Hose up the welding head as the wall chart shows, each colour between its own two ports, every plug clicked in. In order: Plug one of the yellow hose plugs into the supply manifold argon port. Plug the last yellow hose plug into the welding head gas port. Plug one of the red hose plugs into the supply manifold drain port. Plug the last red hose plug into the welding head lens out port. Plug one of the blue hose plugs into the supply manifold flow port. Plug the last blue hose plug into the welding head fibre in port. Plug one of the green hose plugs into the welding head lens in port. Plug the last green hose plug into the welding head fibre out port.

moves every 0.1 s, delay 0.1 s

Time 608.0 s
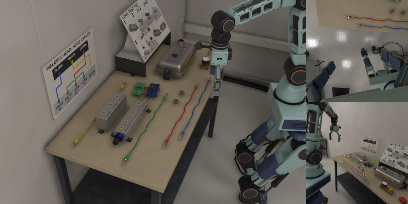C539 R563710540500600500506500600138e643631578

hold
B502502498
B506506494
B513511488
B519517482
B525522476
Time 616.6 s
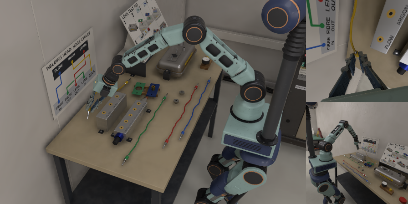C539 R429759565445584505582553521014e543656558

R518486514521486504500
R518487515521486504500
R518489517521486503500
R518490517521487503500
R519492518522487503500
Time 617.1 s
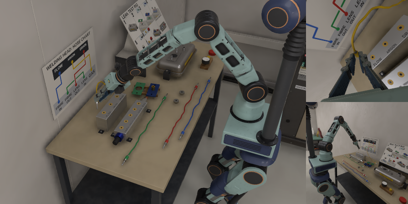C539 R439753574436574520567542561014e552647545

R519494519522487503500
R519496520522488503500
R520503524521489503500
R518508525518491503500
R510513519512495503500
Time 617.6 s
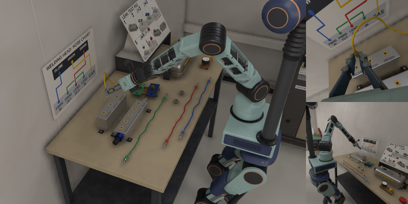C539 R450753585426560530548516586014e552652522

R501516510e483524479
R498511504502500500500e489515489
Re497505497
R501500500
hold
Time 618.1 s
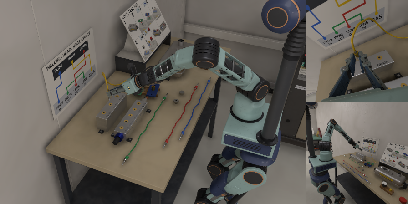C539 R450757588425558532546512588014e548659517

hold
hold
R502509500502500501500
R504516499504500502500
R503514499
R501508500
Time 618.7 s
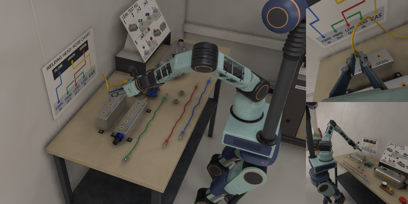C539 R451762587424556533546510588014e545665512

R501506501
R500508501
R500510500
R500512500
R500515500
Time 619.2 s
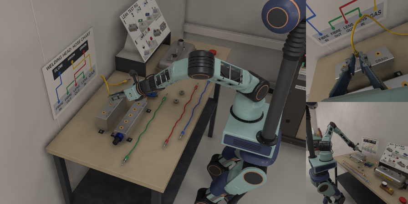C539 R451766588424555534546510588014e542669511

R500517499
R500521499
R499520500
R500520499
hold
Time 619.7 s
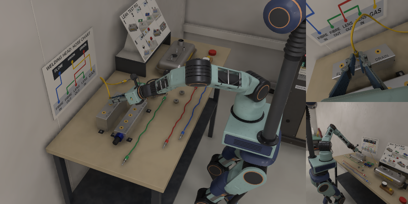C539 R452771587422552535546510588014e539675508

hold
hold
hold
hold
R499504500
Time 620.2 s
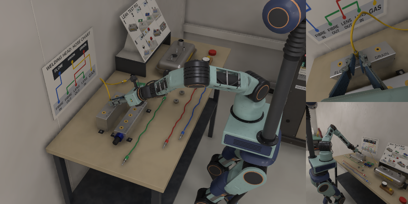C539 R451772587423554534546510588014e539675508

R499500500
R499499500
hold
hold
R500500500500500500518
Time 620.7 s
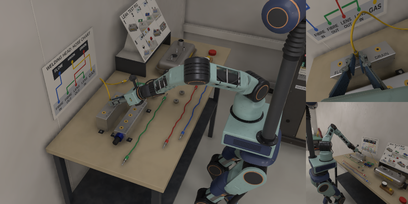C539 R451772587424556534546510588014e540673510

hold
R500500500
hold
hold
hold
R508495497e506495495
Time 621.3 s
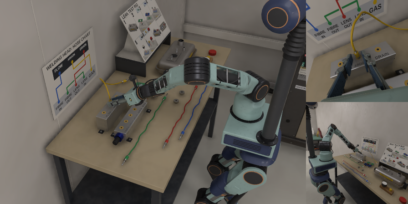C539 R451772587424555534546510588032e540673510

R521485491e518484490
R528476495501499497500e525470498
R526472509505496490500e525459517
R519478522508493484504
R514487527510490481500
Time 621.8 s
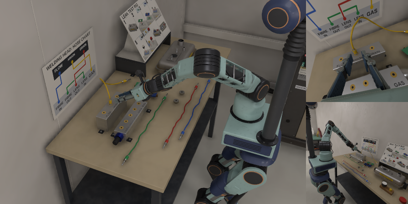C539 R462762588428561534543501590032e551657515

R510494526510490481500
R506497522508491483500
R505499519507491485500
R504502517506493487500
R501503512504495491500
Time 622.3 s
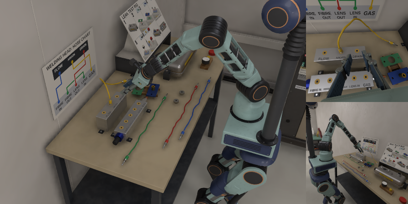C539 R467760601444576534523475594036e556644542

R498497509503495495500e515491554
R499496507503495495500
R500498508503496495500
R500502506502496494500
R500502506502496494500
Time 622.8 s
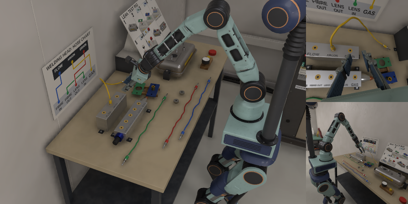C539 R466759606450579535512466593036e561642563

R500502511503494492500
R498504518506490487500
R497507525508487482500
R496508527509485480500
R495508527509484481500
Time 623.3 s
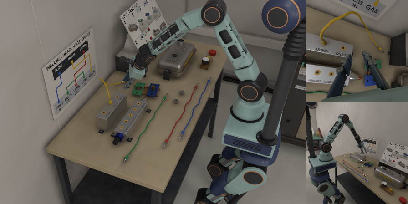C539 R466761615464586537488457589036e558648577

R493508526508484481500
R492509526508484481500
R492509527509484481500
R492510527509484481500
R491510526508484481500
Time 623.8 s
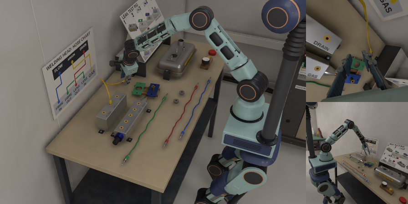C539 R462765630485589543446456572036e547662587

R490511526507484481500
R490511525507483481500
R489512525508483481500
R489513525508484481500
R489514525508484481500
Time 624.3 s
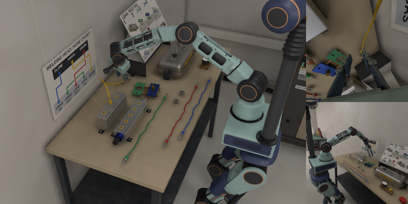C539 R457772644503585552415475546036e534684589

R489515528507484481500
R491519527506486483500
R495526525505490488500
R498524520504494493500
R499513511
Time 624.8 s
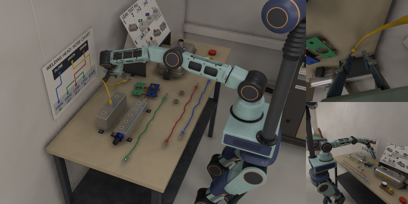C539 R454783658514577562403500523036e525715586

hold
hold
R499500500
hold
hold
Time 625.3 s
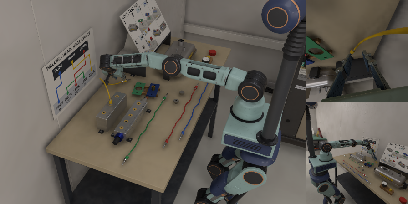C539 R453785660514576563402500522036e525716585

R503501505500500500504
R506503510499500500500
R507505510
R506506508
R507509507
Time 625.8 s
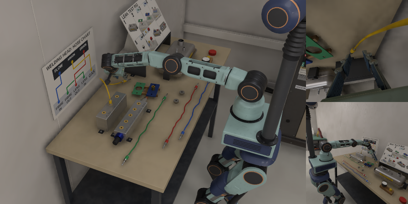C539 R456786663514577563402500522040e526714588

R508513508
R507513506
R503510502
R501505500
hold
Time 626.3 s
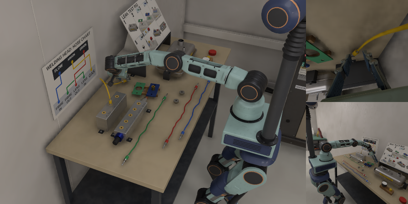C539 R459792666514576563402500522040e527714591

hold
R500500500500500500460
hold
hold
hold
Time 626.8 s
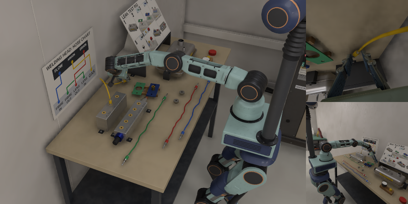C539 R459792666514576563402500522022e527714591

hold
hold
hold
hold
R501484495499501501500
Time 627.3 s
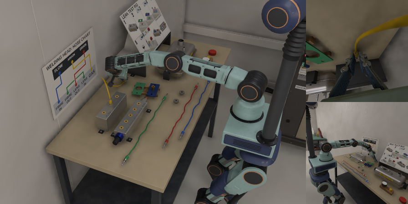C539 R459792666514576563402500522014e527714591

R502468489498502503500
R507461483493505509500
R514469477488508514500
R517474474486511517500e535438518
R516478474485512517500
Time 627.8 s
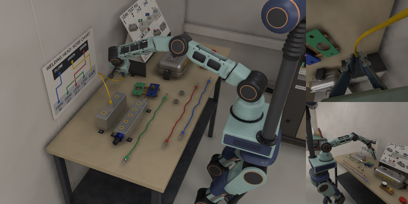C539 R462777657506585553406488531014e538683595

R515481474485513517500
R516483473485513517500
R516484472485513517500
R516485472485513517500
R516486472485513516500
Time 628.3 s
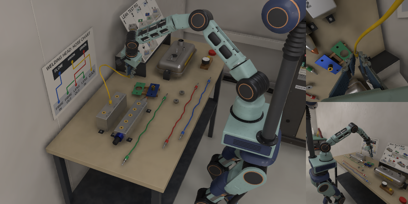C539 R471767642486594530423470557014e559661599

R517487470485513516500
R516489469485514517500
R515491468485514517500
R515493467484513516500
R514495466484512516500
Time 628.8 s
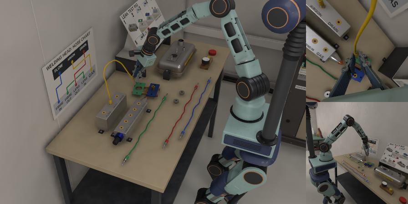C539 R480761625461591512451469582014e579647597

R512498466485512517500
R511503465485512516500
R509510464486510514500
R505515466489508512500
R501518478493505508500
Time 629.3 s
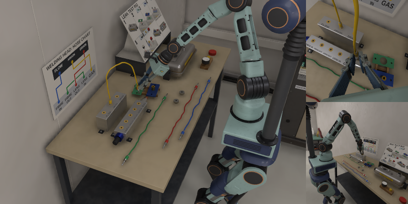C539 R486762606437578500478482596014e591645600

R499518491
R498512498
hold
R500500500500500500500
hold
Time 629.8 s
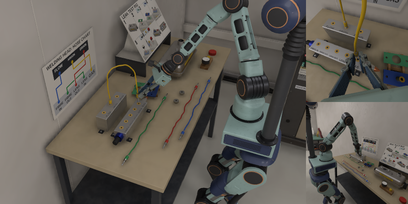C539 R486768602434575499482485597014e588648603

hold
R501502502497500500500
R502504504495500501500
R502506504
R501507501499500501500
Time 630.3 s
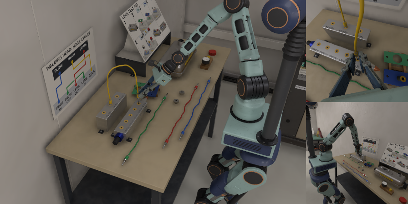C539 R486770604433574496482490598014e591652608

R500510500
R501513500
R500515500
R500516500
R501518500
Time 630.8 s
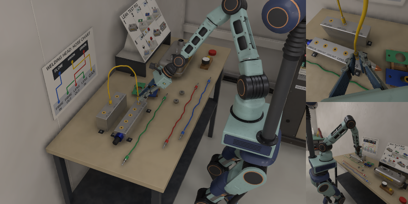C539 R486776604432573495482490598014e589656612

R501518500
R500517500
R500511500
hold
hold
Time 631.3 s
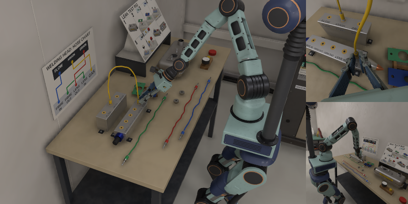C539 R486779604431572495483490598014e587658613

hold
R500503500
R500499500
R500498500
hold
hold
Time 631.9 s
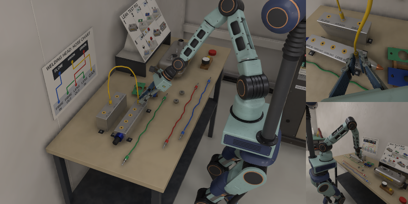C539 R486779604433574495482490598014e587657612

R500498500500500500518
hold
hold
R501501500
hold
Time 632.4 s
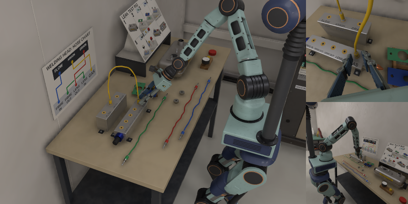C539 R486778604433574495482490598032e587657612

hold
R507494501
R519483502
R531478507502499498500
R539482514506497493500
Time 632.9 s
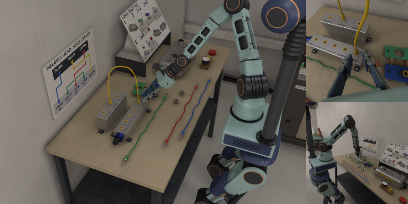C539 R494772605434575496482489598032e596652609

R540490518510494488504
R536496517513492484500
R532499517514492482500
R530500518515492481500
R530500519515491480500
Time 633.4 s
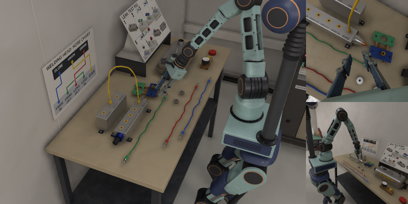C539 R514770614457590508464475590036e597639591

R530500518514491480500
R531501518514491480500
R531502519514490480500
R530503519514490480500
R530504519514491479500
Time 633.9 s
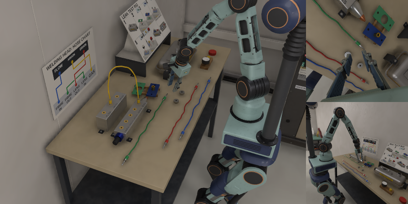C539 R530771624488595527439471574036e588636580

R529504518514491479500
R529505518513490479500
R530507519512490479500
R531508519512491479500e477513512
R531510518512491479500e474516514
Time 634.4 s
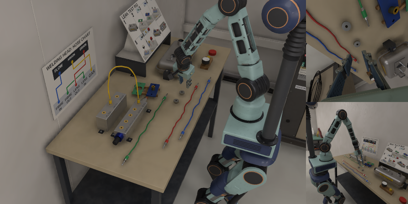C539 R547775634517586549418484556036e577640581

R531513518512491478500e470520516
R527517518510493482500
R521524517506496489500
R513522512503498494500
R506512506
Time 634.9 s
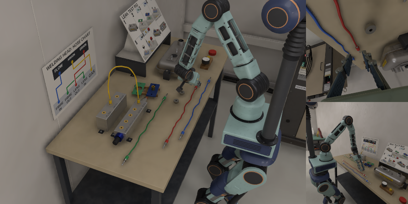C539 R560785643532571562411500546036e564651591

hold
hold
hold
R500504508
R501509517
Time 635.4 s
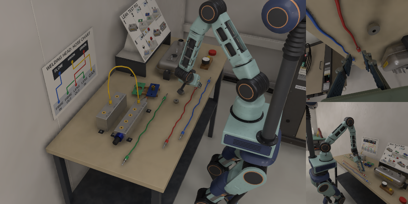C539 R560786644532571563411500545036e563652592

R503513518
R504514513
R504512507500499501500
R502509504
R500505501
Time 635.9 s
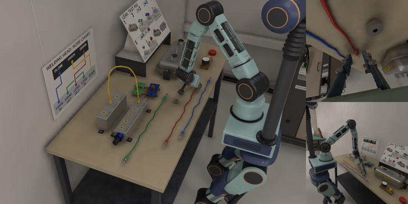C539 R561793650532571563411500545036e561658597

hold
R500500500
R500499500500500500464
R500500500
hold
hold
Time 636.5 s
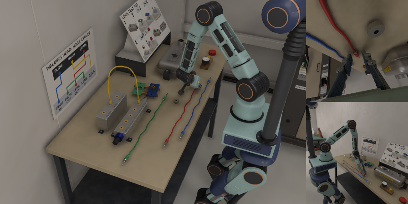C539 R561793650531571563411500545024e560658597

hold
hold
hold
hold
R495482497
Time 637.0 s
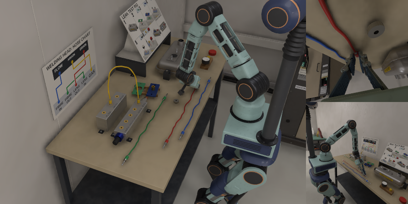C539 R561793650531571563411500545014e560658597

R488465492500501501500
R478459487499505505500
R469462485498508510500
R463465484497512515500
R462467482497515519500
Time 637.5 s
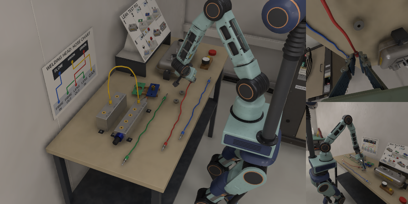C539 R550775645528575559415491552014e571644584

R462470481497516521500
R461472480497517521500
R461474478497518521500
R462476476496518521500
R462478474496517521500
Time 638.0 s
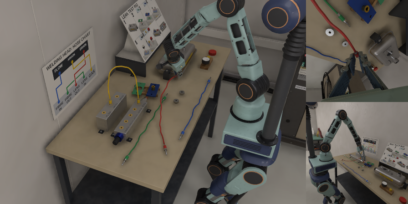C539 R529759633514587548444467576014e579636575

R462480474496517521500
R462482473496517521500
R463482471496518521500
R463484470496517521500
R462486471496517521500
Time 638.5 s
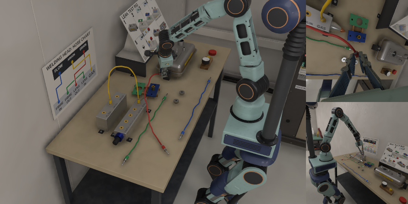C539 R509748618493591540488459590014e583633567

R462488471495517521500
R462489471495516522500e501498493
R461491473495515522500
R460493474494516522500
R457498477494515522500
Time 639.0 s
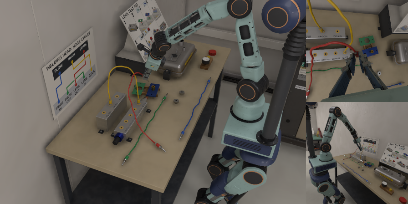C539 R488742602469587538531471591014e581633563

R456502483494514522500
R460509494495513521500
R464515502495511519500
R467521508495509516500
R470527515496507513500
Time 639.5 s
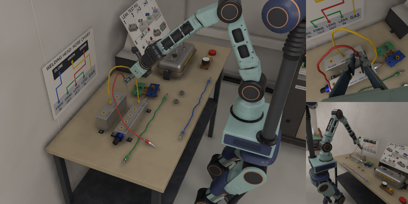C539 R466747597448576540558497581014e567638560

R476530517498504510500
R485526512499502505500
R493518506500501502500
R498508503
hold
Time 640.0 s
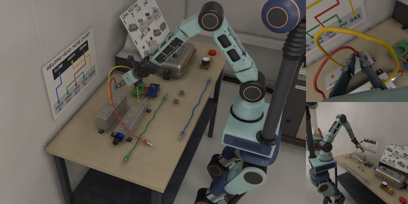C539 R457760603442571541563507577014e556645562

hold
hold
hold
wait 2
R501500501
hold
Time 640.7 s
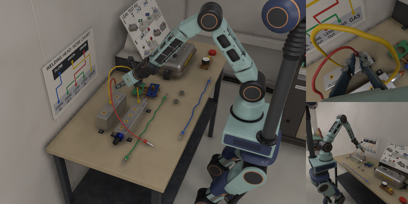C539 R457760603442571541563507577014e556645563

hold
hold
R500504499500500501500
R501508499500500502500
R501509499
